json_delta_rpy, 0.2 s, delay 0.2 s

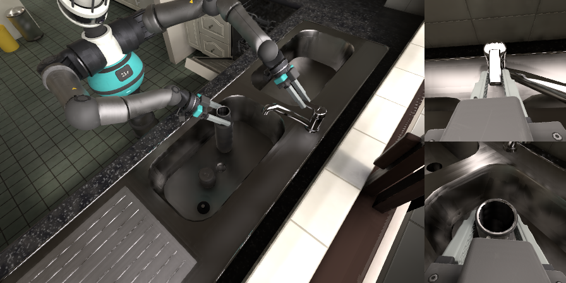R 467 153 226, 57 56 -59, 70 -72 -1, 55. L 673 355 271, 78 3 -62, 4 -100 0, 23. Camera 824 -257 880, -41 37 -83, 74 67 -7

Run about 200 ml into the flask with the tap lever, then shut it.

{"right": {"position": {"x": 25.2, "y": 13.5, "z": -0.2}, "rotation": {"roll": -0.1, "pitch": 0.1, "yaw": -1.8}, "grip": 0.57}, "left": {"grip": 0.20}}
